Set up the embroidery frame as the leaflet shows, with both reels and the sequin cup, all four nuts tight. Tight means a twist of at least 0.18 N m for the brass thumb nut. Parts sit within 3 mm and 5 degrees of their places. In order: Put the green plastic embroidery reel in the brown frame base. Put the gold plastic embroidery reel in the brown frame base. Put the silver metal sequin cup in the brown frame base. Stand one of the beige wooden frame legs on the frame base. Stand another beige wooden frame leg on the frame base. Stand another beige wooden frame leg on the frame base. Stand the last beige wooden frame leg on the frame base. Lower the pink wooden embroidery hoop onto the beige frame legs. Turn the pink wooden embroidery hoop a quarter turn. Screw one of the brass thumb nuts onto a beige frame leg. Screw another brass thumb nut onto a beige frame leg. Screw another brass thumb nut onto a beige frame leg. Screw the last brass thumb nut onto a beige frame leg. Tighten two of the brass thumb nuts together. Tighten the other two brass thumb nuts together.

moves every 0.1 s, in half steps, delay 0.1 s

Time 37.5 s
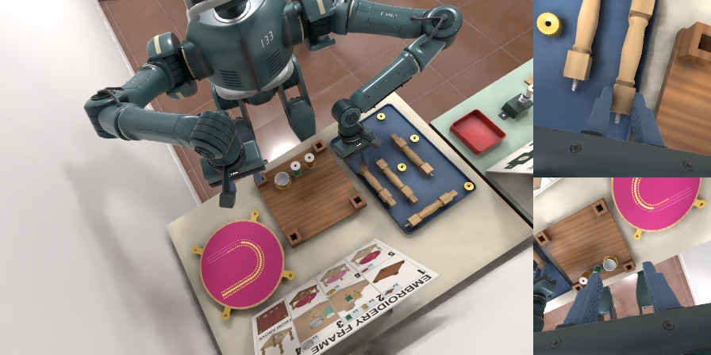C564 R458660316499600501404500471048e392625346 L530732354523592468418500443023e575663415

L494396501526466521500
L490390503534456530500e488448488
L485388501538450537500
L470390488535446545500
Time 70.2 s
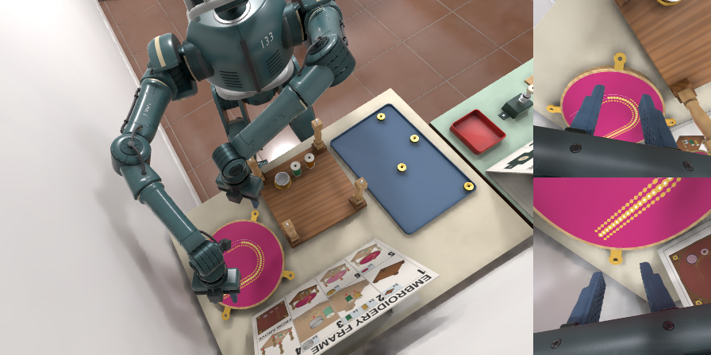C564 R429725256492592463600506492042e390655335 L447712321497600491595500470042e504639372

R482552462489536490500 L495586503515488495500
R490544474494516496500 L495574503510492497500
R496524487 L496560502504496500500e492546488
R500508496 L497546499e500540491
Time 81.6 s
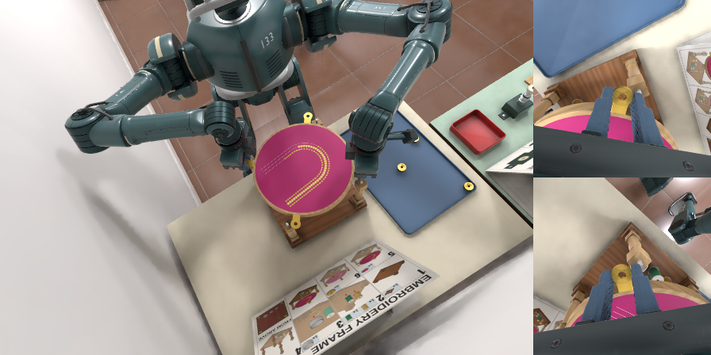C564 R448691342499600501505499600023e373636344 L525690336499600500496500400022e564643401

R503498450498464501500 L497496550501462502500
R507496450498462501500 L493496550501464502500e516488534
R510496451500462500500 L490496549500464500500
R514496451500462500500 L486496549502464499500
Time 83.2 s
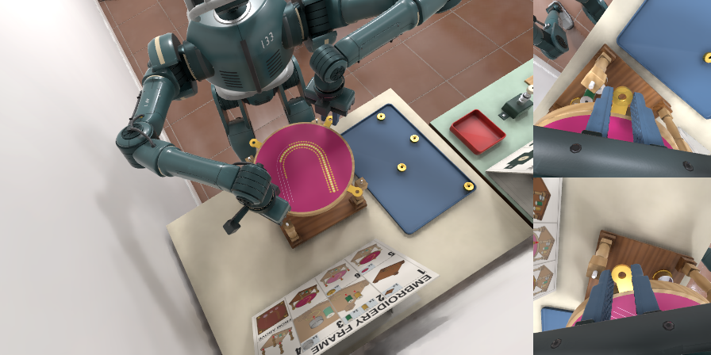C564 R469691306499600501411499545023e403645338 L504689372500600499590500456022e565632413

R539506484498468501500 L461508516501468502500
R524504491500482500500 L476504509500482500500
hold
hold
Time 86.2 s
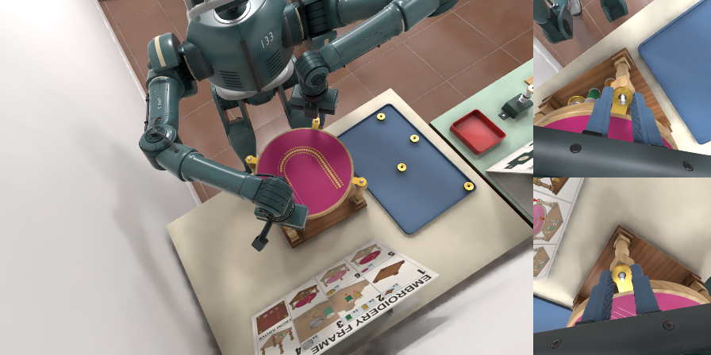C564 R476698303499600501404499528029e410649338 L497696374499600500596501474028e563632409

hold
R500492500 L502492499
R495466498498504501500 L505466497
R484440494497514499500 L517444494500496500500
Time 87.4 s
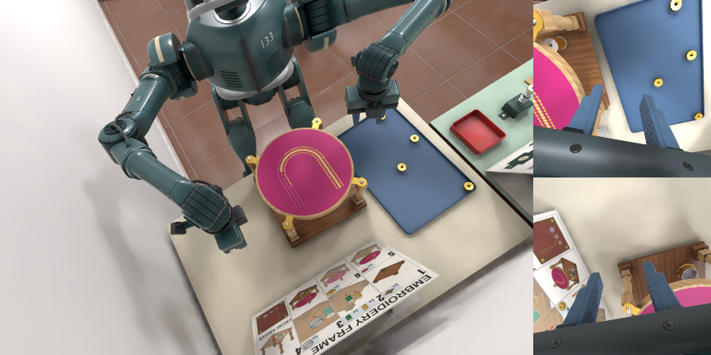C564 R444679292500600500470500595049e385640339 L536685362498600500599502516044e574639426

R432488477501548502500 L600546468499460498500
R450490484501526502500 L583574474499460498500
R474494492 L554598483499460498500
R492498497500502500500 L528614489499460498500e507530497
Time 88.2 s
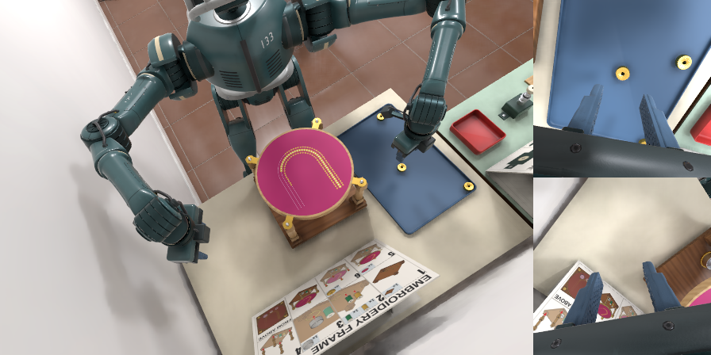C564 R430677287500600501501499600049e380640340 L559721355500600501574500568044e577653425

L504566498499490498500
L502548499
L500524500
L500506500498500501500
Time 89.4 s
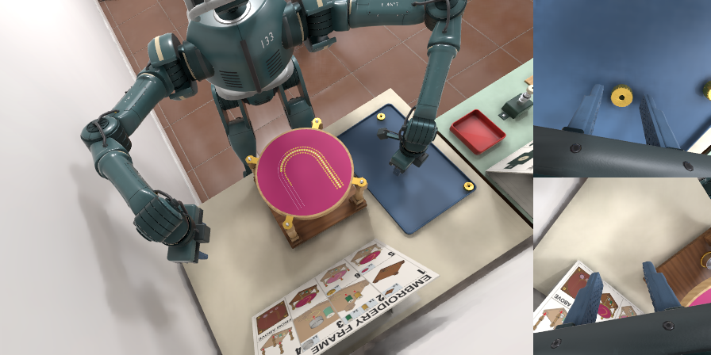C564 R430677287500600501501499600049e380640340 L560740355499600500569500572044e577658422

hold
L500500500500500500460
L500500500500500500460
L500500500500500500460
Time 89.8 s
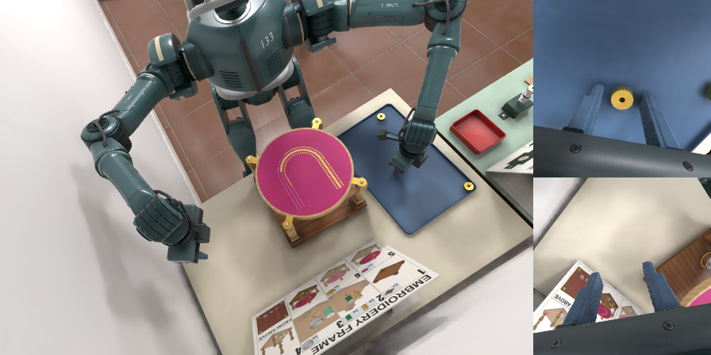C564 R430677287500600500501500600049e380640340 L560740355499600500569500572037e577658422

L500500500500500500467
hold
hold
hold
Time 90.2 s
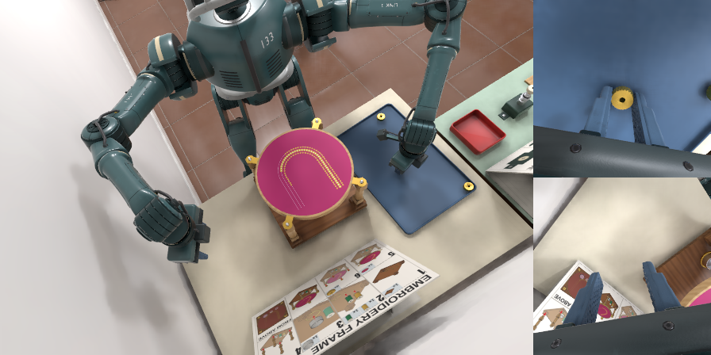C564 R430677287500600500501500600049e380640340 L560740355499600500569500572024e577658422

hold
L499464498
L496424497500496500500
L494394496500488500500
L494380496500480500500e495458513
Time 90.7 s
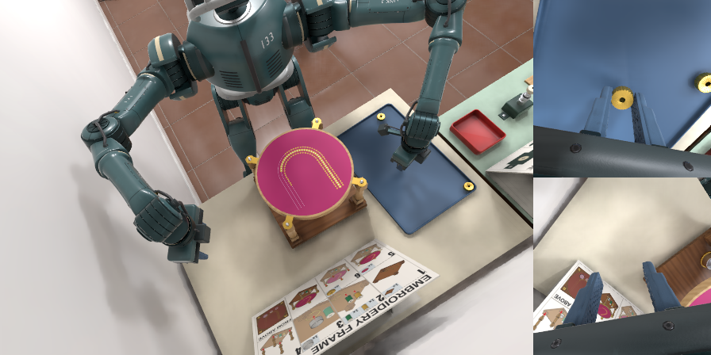C564 R430677287500600501501499600049e380640340 L559726354499600500566501575024e577654425

L496370495502470499500
L494368496502464499500
L490368494502462499500
L483374488502462499500
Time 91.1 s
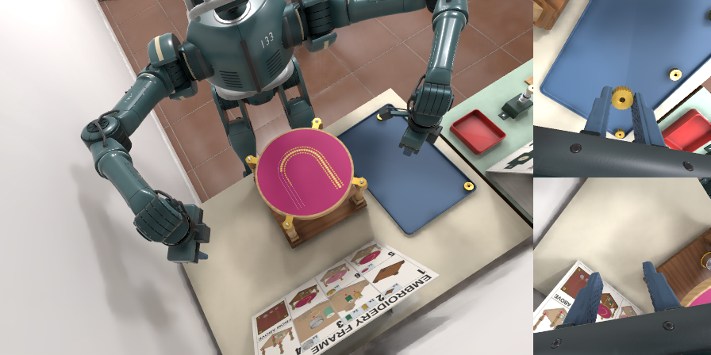C564 R430677287500600500501500600049e380640340 L558698353499600500545501589024e575645426

L460390472500462500500e468442466
L433412457500462500500
L408446442502462499500
L395478433500462500500
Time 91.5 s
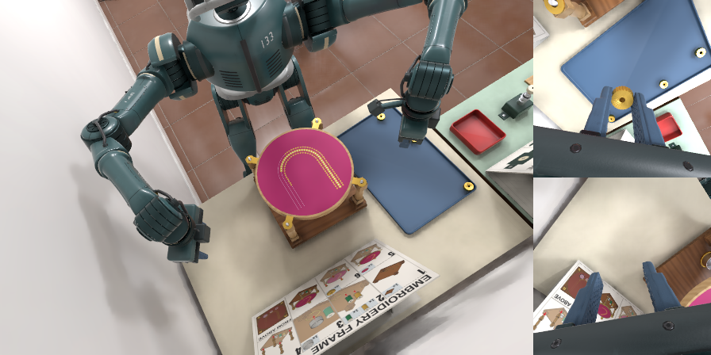C564 R430677288500600500501500600049e380640340 L544678344499600501518500598024e566633415

L389498429500462500500
L389500429498462501500
L389502429498462501500e418480422
L389502429498462501500e408484424
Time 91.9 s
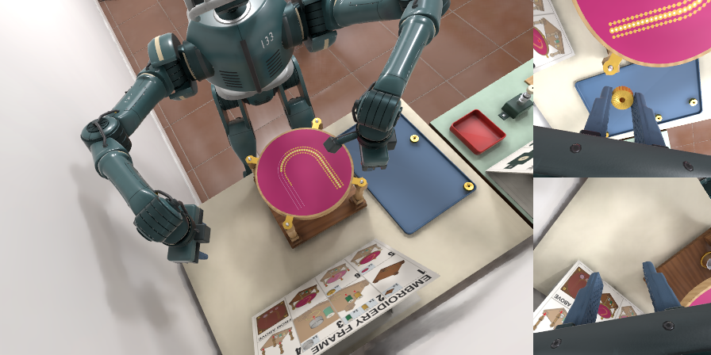C564 R430677287500600500501500600049e380640340 L520678329499600501490499599024e550628397

L389502429500462500500
L389502429498462501500
L391502430498462501500
L394502431497464499500
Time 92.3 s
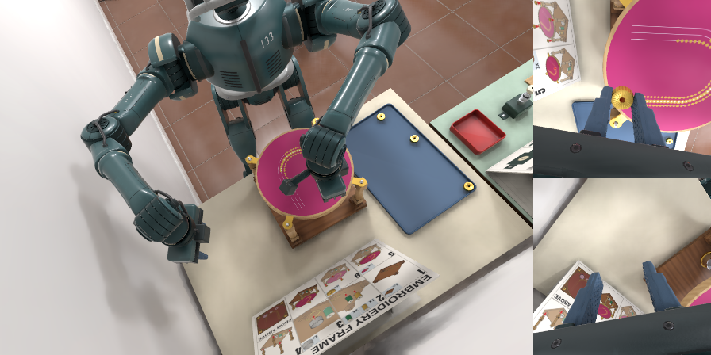C564 R430677287500600500501500600049e380640340 L496678314498600501462498592024e527629381

L404506437497472499500
L420510448498482501500
L447522463
L472532478500498500500
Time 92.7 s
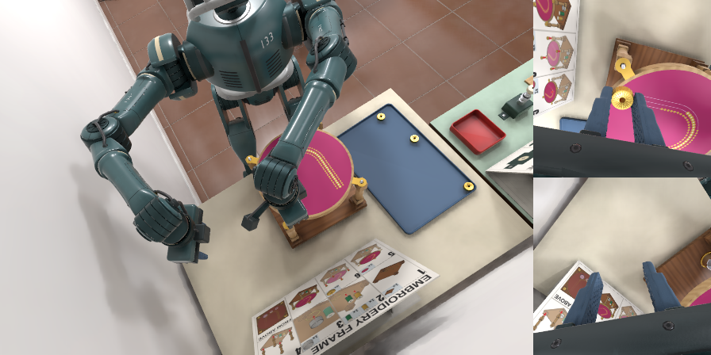C564 R430677287500600500501500600049e380640340 L478681303498600501449498586024e503638372

L490522489
hold
L500500500
hold
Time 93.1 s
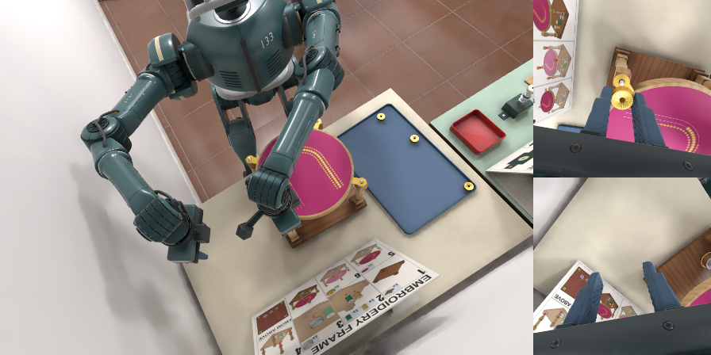C564 R430677287500600500501500600049e380640340 L476684302498600501448498586024e501641371

L501502502
L501514502497498499500
L503528501
L503534501
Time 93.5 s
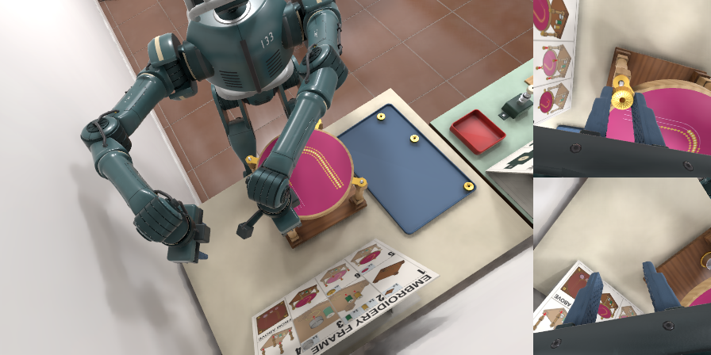C564 R430677287500600500501500600049e380640340 L477687302499600499448500585024e504640372

L501532502
L500522500
L500514500
L500512500
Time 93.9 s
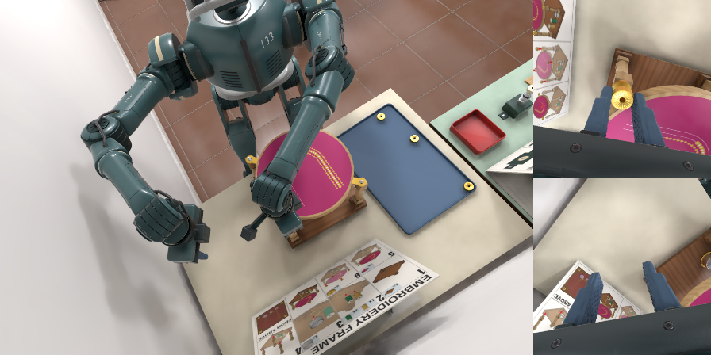C564 R430677287500600500501500600049e380640340 L477692302499600499448500585024e506641371

L500514500
hold
hold
L500502500500548500500
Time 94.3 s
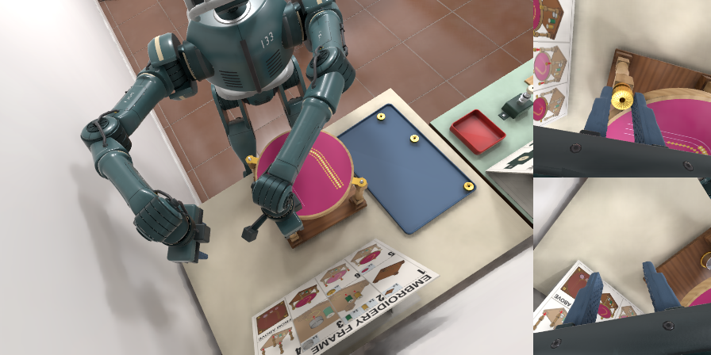C564 R430677287500600500501500600049e380640340 L477693302499600499447500585024e506642371

L500502500500596500500
L500502500500614500500
L500502500500616500500
L500502500500616500500
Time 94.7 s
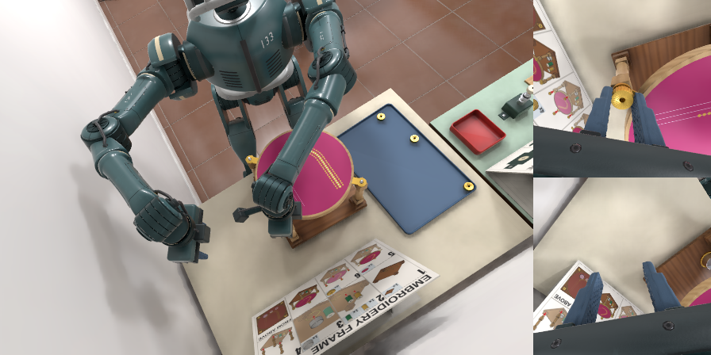C564 R430677287500600500501500600049e380640340 L477693302498600499522501598024e507643371

L500502500499616498500
L500502500499616498500
L500502500500616500500
L499502498500616500500
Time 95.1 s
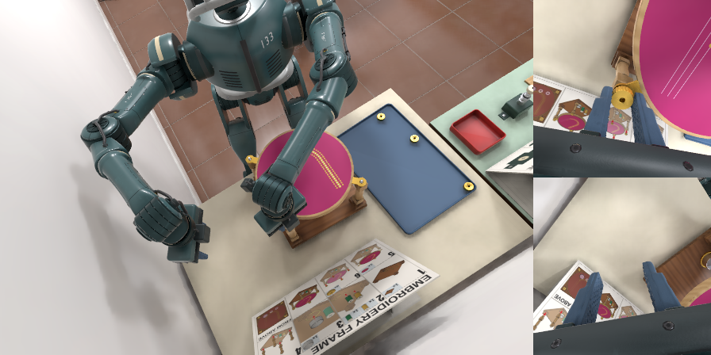C564 R430677287500600500501500600049e380640340 L477694302498600499588502547024e508645370

L499502498499614498500
L497502499499614498500
L500502500500616500500
L500502500500616500500e503500501
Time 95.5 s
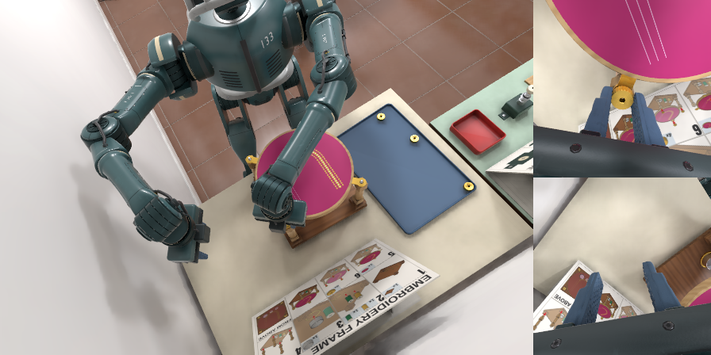C564 R430677287500600500501500600049e380640340 L477694302499600500593501464024e508646370

L500502500499614498500
L498502501499614498500
L499502498500616500500
L499502498500616500500
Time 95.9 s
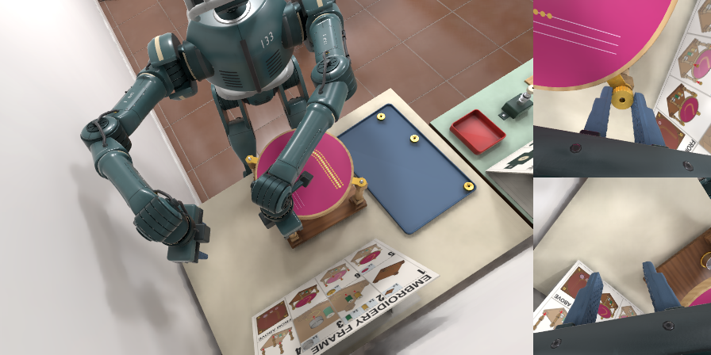C564 R430677287500600500501500600049e380640340 L477694302498600500533500406024e508647369

L499502498497614499500
L500502500497614499500
L499502498498614501500
L499500498500616500500
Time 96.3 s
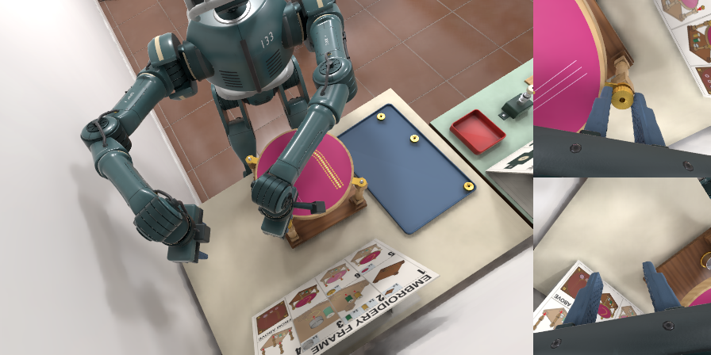C564 R430677288500600500501500600049e380640340 L477694302499600500450499413024e509648369

L497500499500616500500
L498500501498616501500
L498500501498614501500
L499500498498614501500
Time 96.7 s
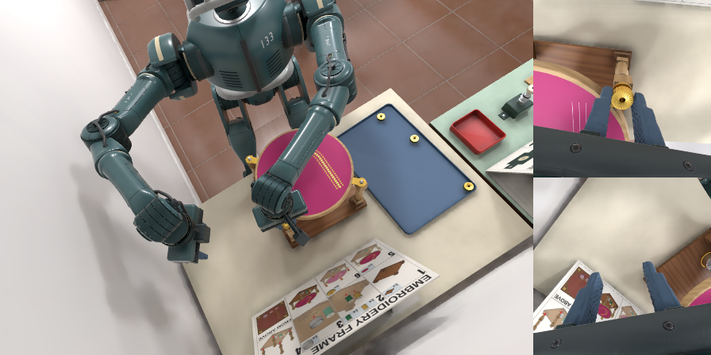C564 R430677287500600500501500600049e380640340 L477694302499600500402499481024e509649369

L499500498500608500500
L500500500500568500500
hold
hold
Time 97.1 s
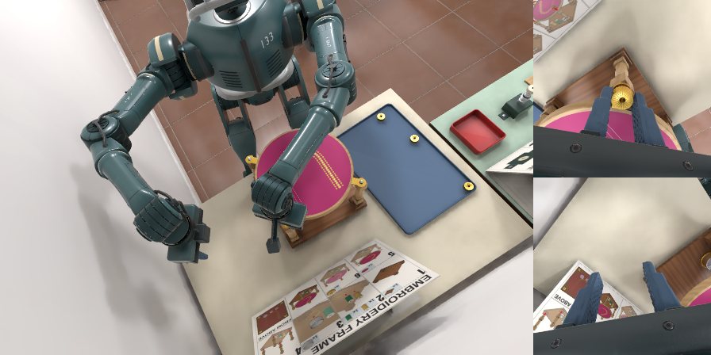C564 R430677287500600500501500600049e380640340 L477694302499600500405499532024e509650369

L500500500500500500500
L500500500500500500513
hold
hold
hold
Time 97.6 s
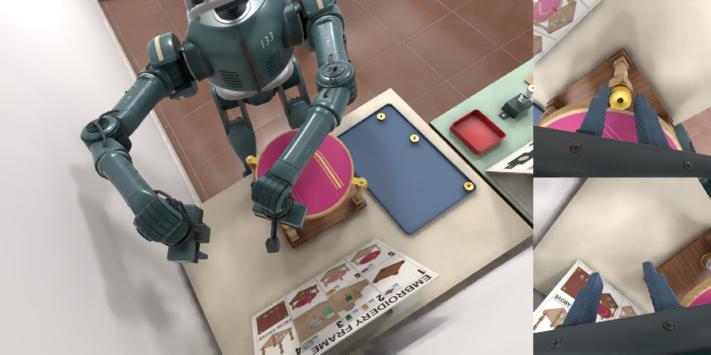C564 R430677287500600500501500600049e380640340 L477694302499600500405499532037e509650369

L502496499
L505470502
L516446506500496500500
L557458513499482498500
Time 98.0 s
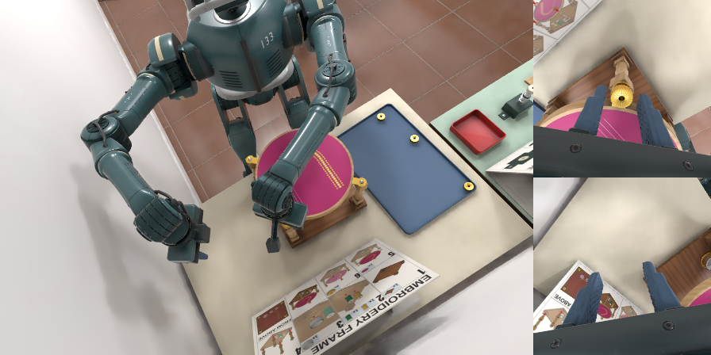C564 R430677287500600501501499600049e380640340 L477690302499600500405499532037e510647370

L599486517496466497507e595476523
L621510513496452497500
L622520510499444498500
L619528512499440498500
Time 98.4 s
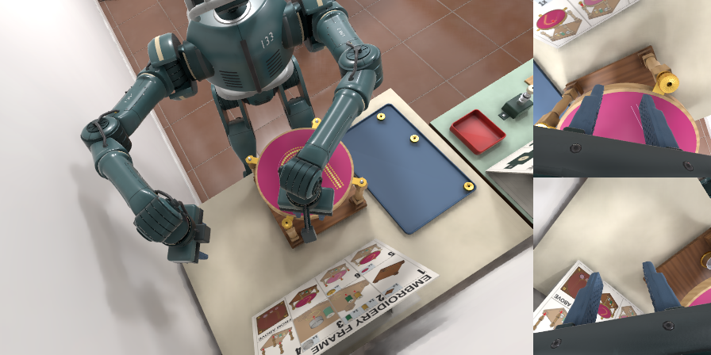C564 R431677288500600500501500600049e380640340 L499687305501600497400501504044e529644375

L620530518496440497500
L618532528496440497500
L613534537499438498500
L607538544499438498500
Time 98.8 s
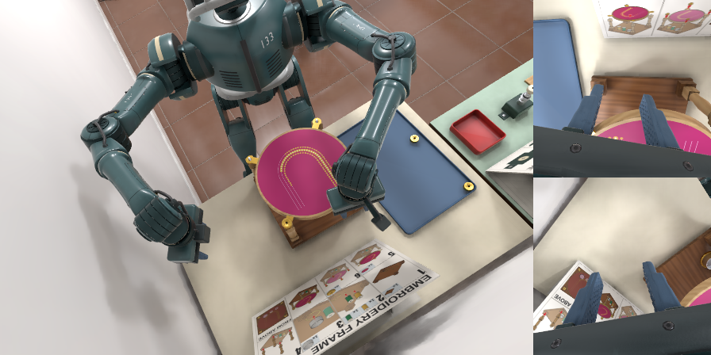C564 R430677287500600500501500600049e380640340 L524694310504600497409502459044e547647384

L605540554497438499500
L599542564497438499500
L592542571498438501500
L584544578498436501500e562512579
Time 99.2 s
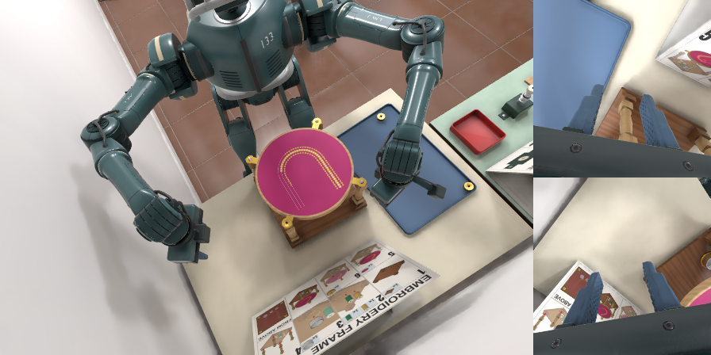C564 R430677287500600501501499600049e380640340 L547703323506600498437502422044e564651398

L575544584499436503500
L566544592499436503500
L556544599499434503500
L546544606499432503500
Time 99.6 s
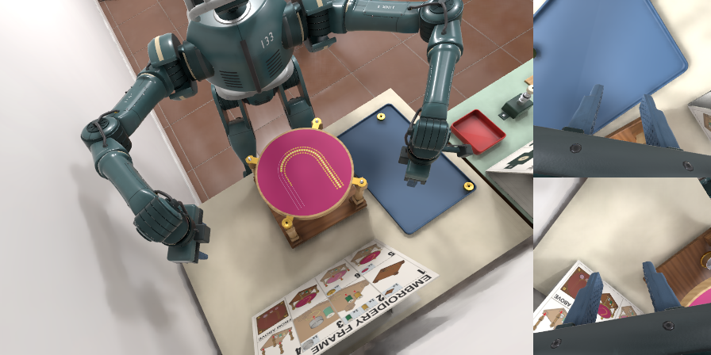C564 R430677287500600501501499600049e380640340 L562713342505600499481500402044e575655418

L535544610500432504500
L521542610500432504500
L513542607500436504500
L514542591500450504500
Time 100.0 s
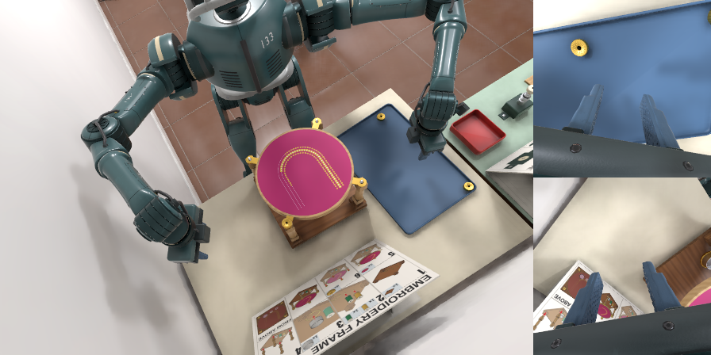C564 R430677287500600501501499600049e380640340 L569722366502600501532500405044e581662441

L518544571500466504500
L514546544499480503500
L509542520
L505526506
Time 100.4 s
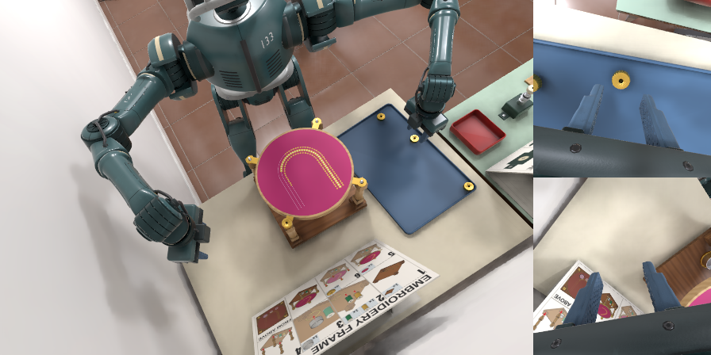C564 R430677288500600501501499600049e380640340 L572732379500600500553500415044e581666452

hold
L500500500
L500500500
L500504500
L499520498
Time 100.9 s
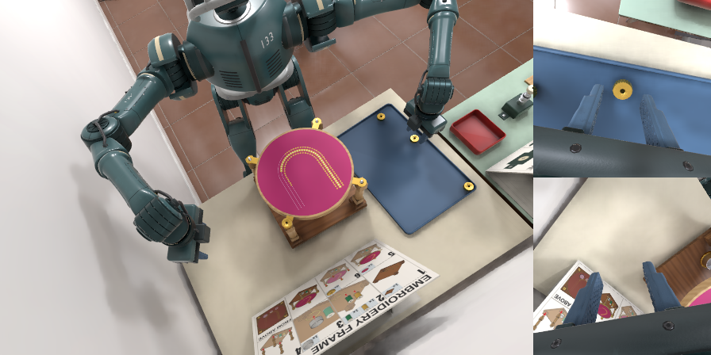C564 R430677287500600500501500600049e380640340 L573734379500600500552500415044e581667452

L499534498
L499530498
L500520500
hold
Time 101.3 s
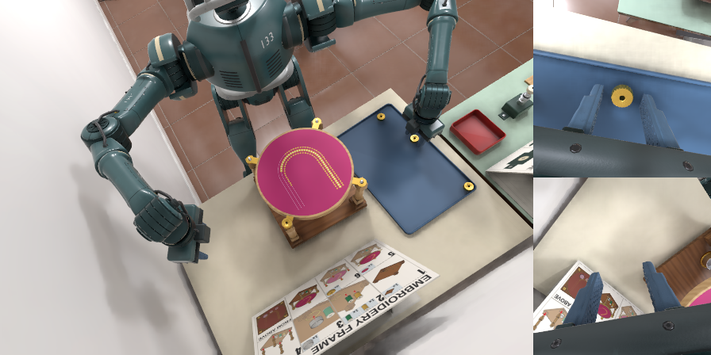C564 R430677287500600500501500600049e380640340 L572740379500600500552500415044e581667451

hold
L500500500
L500500500500500500460
L500500500500500500460
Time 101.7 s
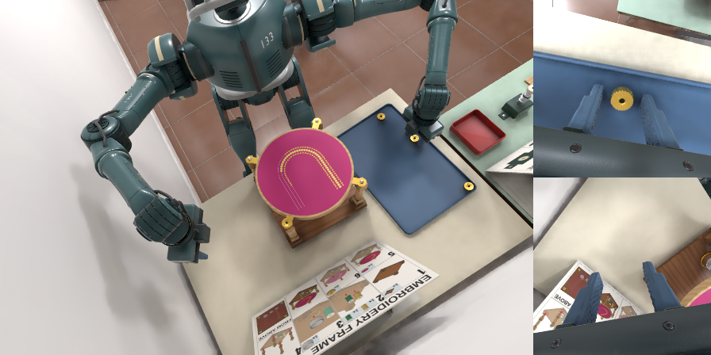C564 R430677287500600500501500600049e380640340 L573741379500600500552500415039e581667451

L500500500500500500461
hold
hold
hold
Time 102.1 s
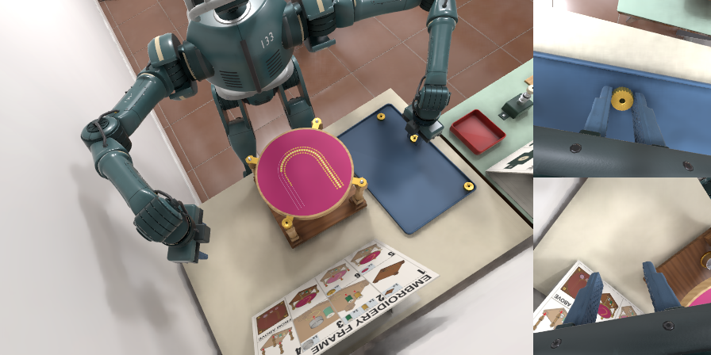C564 R430677287500600500501500600049e380640340 L573741379500600500552500415024e581667451

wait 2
L497466499
L496428497500496500500
L499398489500486500500e497482504
L504384480498476501500e499474489
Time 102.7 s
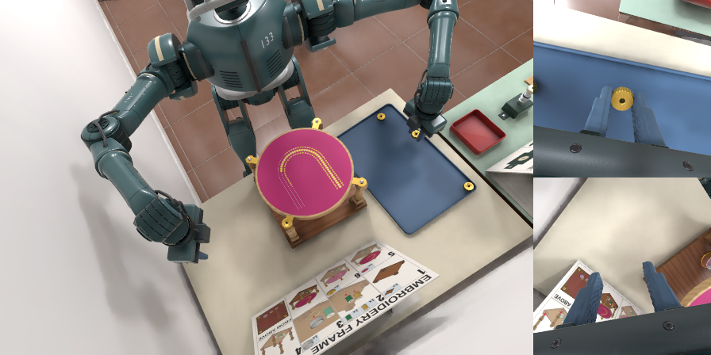C564 R430677288500600500501500600049e380640340 L572727378500600500556500417024e581665452

L508378470498464501500
L510378464496452502500
L509378463495448503500
L505378464495446503500
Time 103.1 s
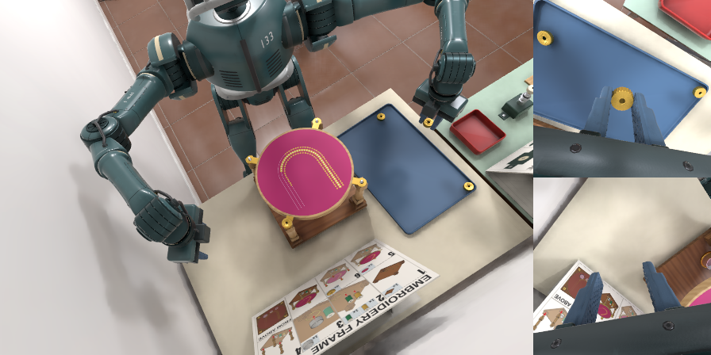C564 R430677287500600500501500600049e380640340 L574700371499600496580499440024e581659446

L485384465496446502500e492452455
L460392462497446504500e487444451
L427418459497446504500
L401448456498446505500
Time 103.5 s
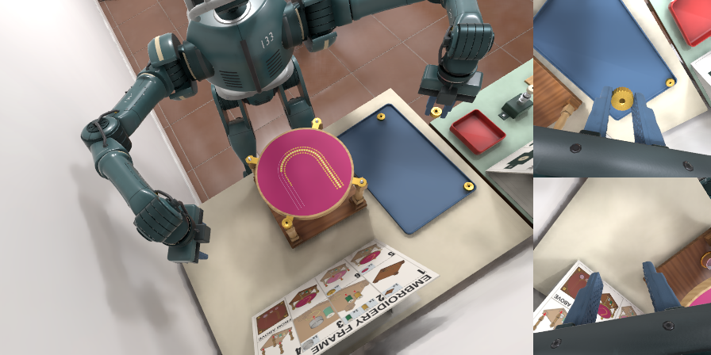C564 R430677287500600500501500600049e380640340 L565678363498600493597501476024e578648435

L386476457498446505500
L379490460499446507500e475462443
L375496466499446507500e471460443
L375498471501446506500e465460441
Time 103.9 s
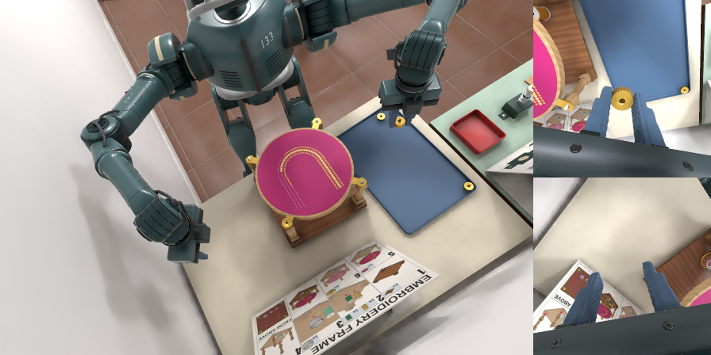C564 R430677287500600501501499600049e380640340 L539674354497600492599504516024e573640423

L375500475501448506500e457458438
L374500478503448505500
L372500483503446505500
L372502488503448505500
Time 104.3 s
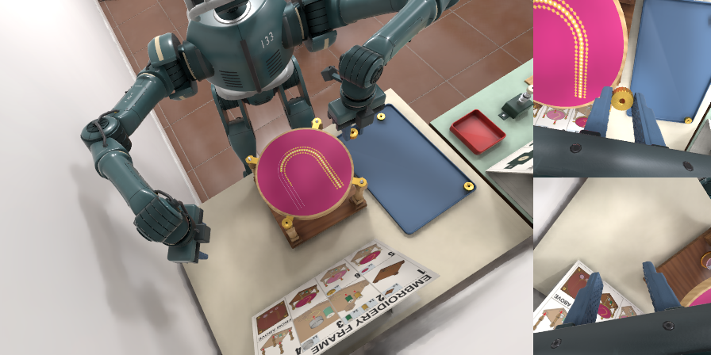C564 R430677287500600501501499600049e380640340 L512674349496600493584507553024e562631409

L375504493504448505500
L374506496506446504500e419458446
L374508500505446502500
L376510504504448500500
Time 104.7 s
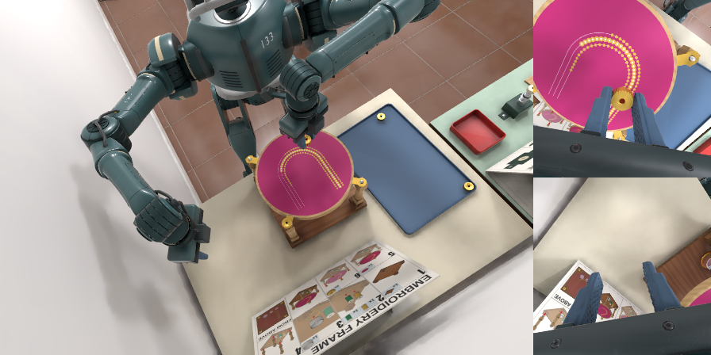C564 R430677287500600501501499600049e380640340 L484675348497600496557505582024e544622396

L379512507506450499500
L382514508506454499500
L395516503504466498500
L412518498502480499500
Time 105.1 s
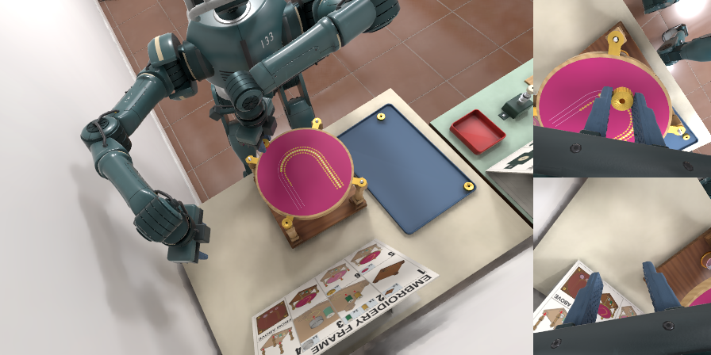C564 R430677287500600500501500600049e380640340 L458678349499600500528500596024e522617388

L444526494500490500500
L469532495
L488522497
hold
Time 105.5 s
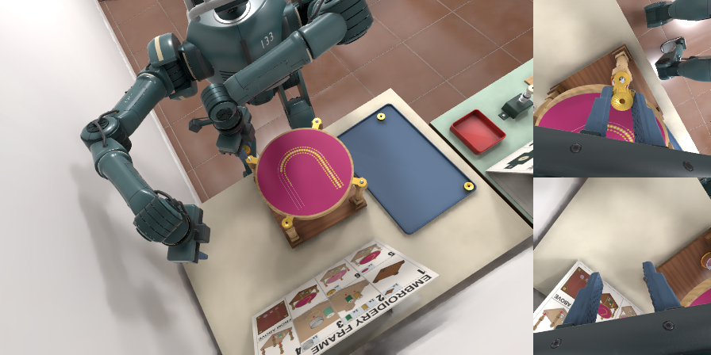C564 R430677287500600501501500600049e380640340 L450683348499600500524500597024e515619385

hold
hold
L500514500501500502500
L501530502
L501534502
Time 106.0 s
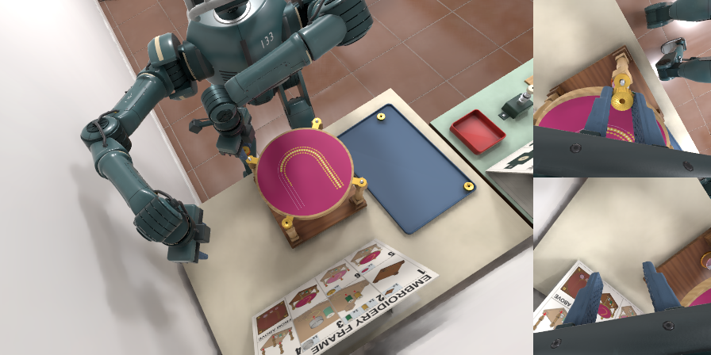C564 R430677287500600500501500600049e380640340 L450685348498600500524500597024e515620384

L500530500
L500524500
L500514500
L500510500
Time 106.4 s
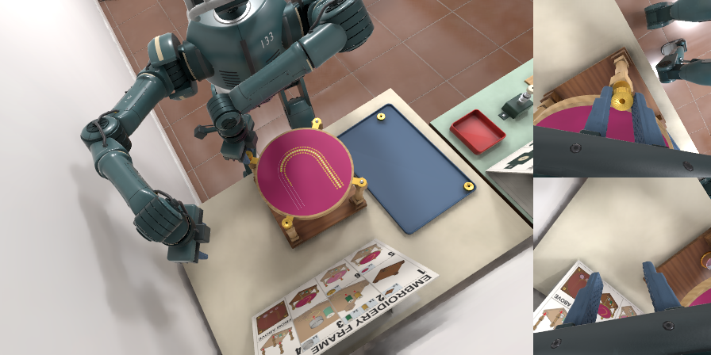C564 R430677287500600501501499600049e380640340 L450691348498600500524500597024e515622382

L500512500
hold
hold
L500500500
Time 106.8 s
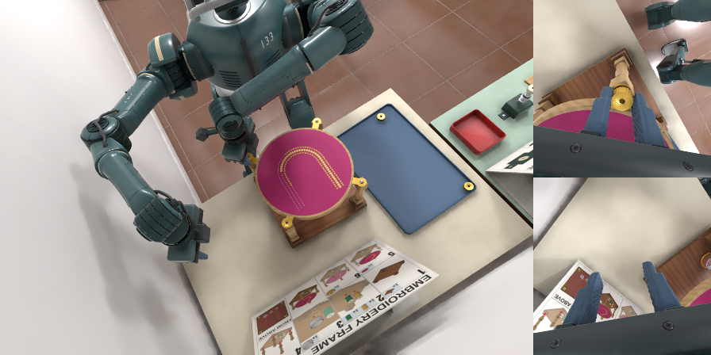C564 R430677287500600500501500600049e380640340 L450693348499600500524500597024e515622382

hold
L500500500500506500500
L500500500500546500500
L500500500500590500500
L498500501501610502500
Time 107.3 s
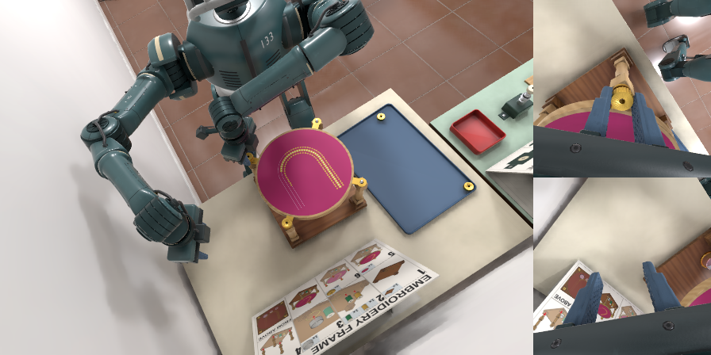C564 R430677287500600500501500600049e380640340 L450693348499600500546500589024e516625380

L498500501501612502500
L498500501498610501500e509526487
L498500501498612501500
L499498498499614503500
